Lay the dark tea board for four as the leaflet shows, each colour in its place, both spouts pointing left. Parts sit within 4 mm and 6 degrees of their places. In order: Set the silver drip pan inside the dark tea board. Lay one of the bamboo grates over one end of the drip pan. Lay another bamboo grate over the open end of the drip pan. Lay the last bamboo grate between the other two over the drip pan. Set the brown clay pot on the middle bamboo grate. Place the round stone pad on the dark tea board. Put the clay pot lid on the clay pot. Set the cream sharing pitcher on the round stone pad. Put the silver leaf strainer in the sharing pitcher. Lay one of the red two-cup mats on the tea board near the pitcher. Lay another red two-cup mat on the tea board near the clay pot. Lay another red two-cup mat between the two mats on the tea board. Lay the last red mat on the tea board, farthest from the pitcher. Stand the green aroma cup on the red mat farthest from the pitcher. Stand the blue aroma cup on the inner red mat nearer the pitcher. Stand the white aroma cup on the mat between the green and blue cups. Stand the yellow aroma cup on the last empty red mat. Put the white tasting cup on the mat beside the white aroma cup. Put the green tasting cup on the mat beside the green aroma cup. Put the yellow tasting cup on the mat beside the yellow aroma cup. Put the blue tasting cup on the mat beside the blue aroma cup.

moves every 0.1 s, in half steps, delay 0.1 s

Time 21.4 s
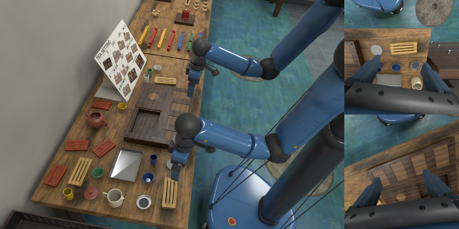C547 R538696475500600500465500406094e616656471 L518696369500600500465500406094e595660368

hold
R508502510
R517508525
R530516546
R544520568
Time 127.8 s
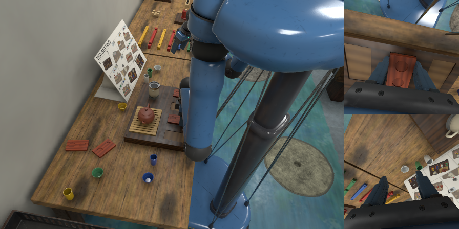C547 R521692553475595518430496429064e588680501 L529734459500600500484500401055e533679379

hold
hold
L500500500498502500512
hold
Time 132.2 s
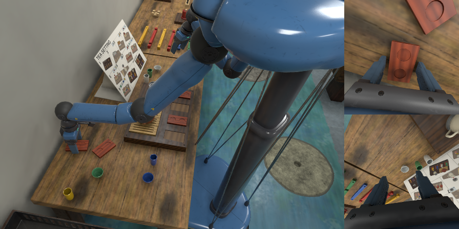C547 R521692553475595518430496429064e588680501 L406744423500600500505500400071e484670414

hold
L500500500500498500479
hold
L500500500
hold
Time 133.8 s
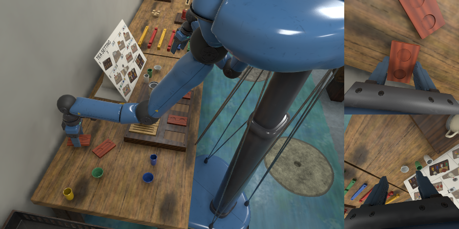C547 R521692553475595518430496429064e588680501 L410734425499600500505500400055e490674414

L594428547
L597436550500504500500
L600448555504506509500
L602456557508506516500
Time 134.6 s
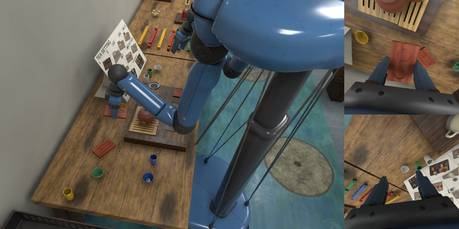C547 R521692553475595518430496429064e588680501 L453709448486599506496505400055e526684412

L613492560507506496500
L613498560505508495500
L613506560506508493500
L615514560504506491500
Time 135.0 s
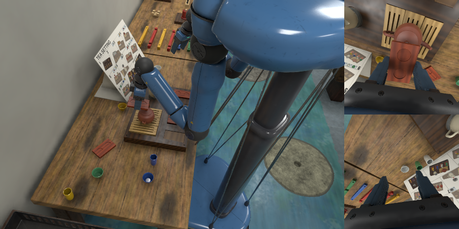C547 R521692553475595518430496429064e588680501 L477707461487599511492510401055e536684404

L614522558500506490500
L612530555495506488500
L611542553490506489500
L605552552488506489500
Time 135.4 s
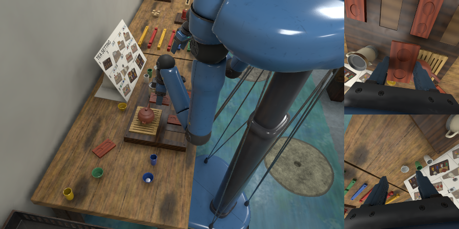C547 R521691553475595518430496429064e588680501 L502711473494599510488510401055e536684400

L596560547488506491500
L583566538489504495500
L556562526493502496500
L528552513
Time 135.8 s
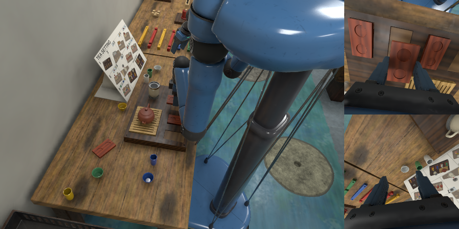C547 R521692553475595518430496429064e588680501 L523724483499600501484501401055e532684405

L511530505
hold
hold
hold
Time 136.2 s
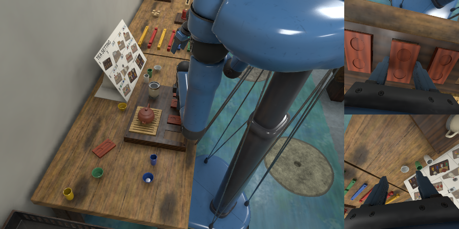C547 R521692553475595518430496429064e588680501 L527731485500600500484500401055e532684406

L500510502
L500518502
L500518500
L500516498
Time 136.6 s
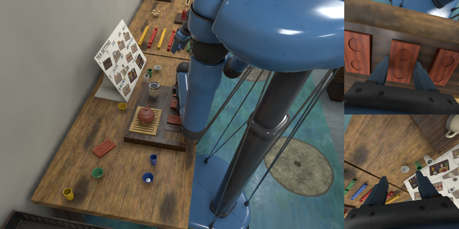C547 R521692553475595518430495429064e588680501 L527733485500600500484500401055e532684406

hold
L500502500
hold
hold
L500500500
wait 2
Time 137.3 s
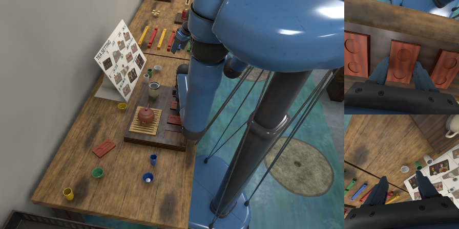C547 R521692553475595518430496429064e588680501 L527735485500600500484500401055e532684406

hold
L500500500500500500512
hold
hold
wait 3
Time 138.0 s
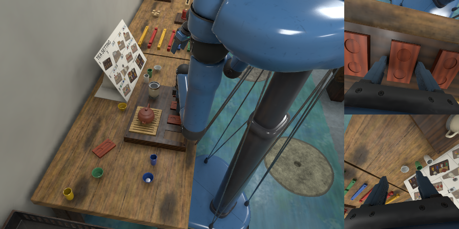C547 R521692553475595518430496429064e588680501 L527735485500600500484500401067e532684406

L500494500
L500486500
L493470503502498500503
L478452507501496502500
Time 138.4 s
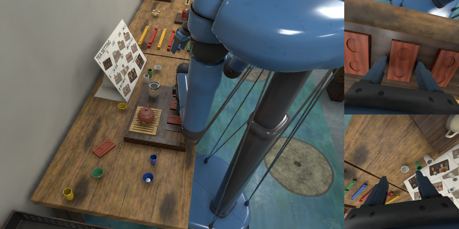C547 R521692553475595518430496429064e588680501 L526733485500600500484500401067e532684406

L455440510501492502500
L428434516506486501500
L410436524508482502500
L401442526511482505500
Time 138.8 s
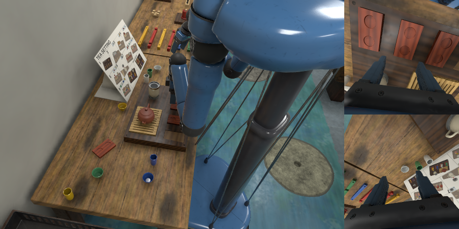C547 R521692553475595518430495429064e588680501 L514720488499600504492504400070e532684410

L395446527515480506500
L393450526515480506500
L393452526513480507500
L393454526509478506500
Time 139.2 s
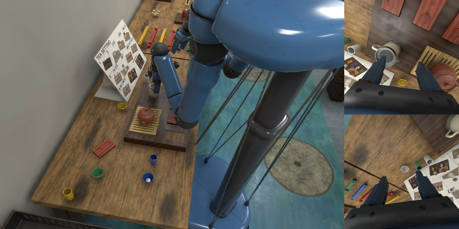C547 R521692553475595518430495429064e588680501 L491708494495599514507514401070e527683419

L391454526507478506500
L391454526507480506500
L391454526507480506500
L394454524507480506500
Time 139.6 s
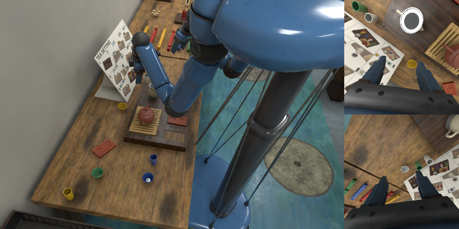C547 R521692553475595518430495429064e588680501 L470699499489598518520519404070e516680431

L394452522505480505500
L398454521501480502500
L411460518500482500500
L433470515498488500500
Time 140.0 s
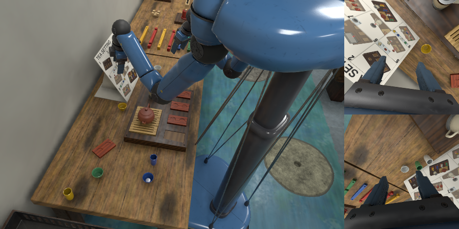C547 R521692553475595518430496429064e588680501 L444688505484597518536523409070e502672442

L457482508498492500500
L483490504
hold
hold
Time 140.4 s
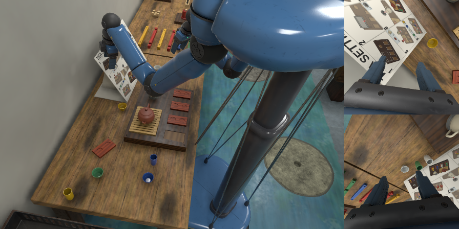C547 R521692553475595518430496429064e588680501 L436684506484597516541522411070e494667447

hold
B499500502
B495501512
B490502528
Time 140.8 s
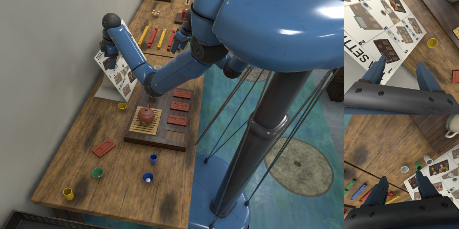C547 R521692552475595518430495429064e588680501 L436684505483597516541522411070e495667447

B484504543
B479505555
B475505563
B473505567
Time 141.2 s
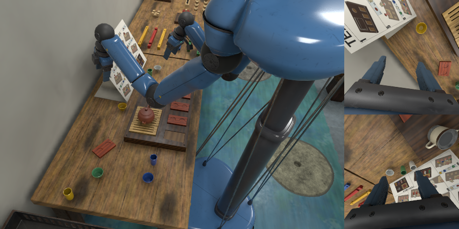C547 R508692535473595514441495419064e583680495 L431685477481597514553522418070e497667430

B473504567
B476504563
B479503556
B484503545
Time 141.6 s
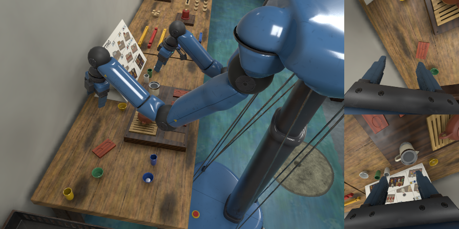C547 R497691508470595509458496409064e577680484 L433684435479597510568522431070e507667403

B489502531
B495502515
L497502503
hold
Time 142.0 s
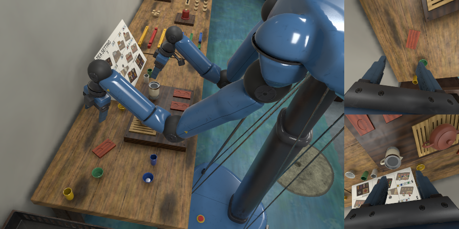C547 R493691497470595507466496406064e575680478 L435684420478597509574522436070e513667390

hold
hold
hold
L503520497499500498500
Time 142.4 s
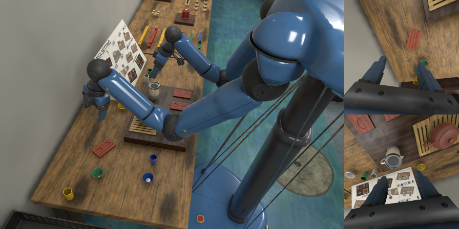C547 R493692498470595506466495406064e575680479 L435685421478597508574522436070e513667391

L502546499497500493500
L504574501496500489500
L504592501495500485500
L504604499493500484500
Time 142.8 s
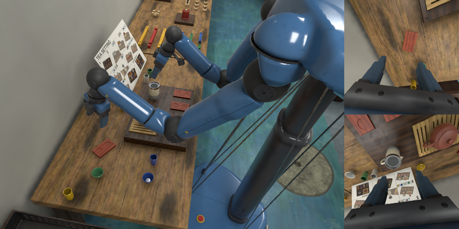C547 R493692498470595506466496406064e575680478 L436697420485599506575515436070e514668390

L505608497493500484500
L507604497495500486500
L504594499495500488500
L504572501496500491500
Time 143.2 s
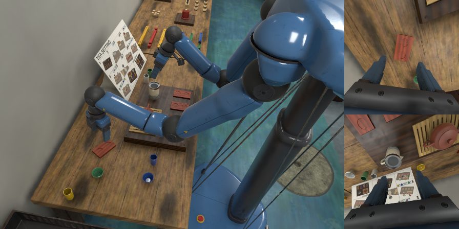C547 R493692498470595507466496406064e575680478 L437721420497600501576503435070e513667390

L502546500
L502524500
hold
L500498498
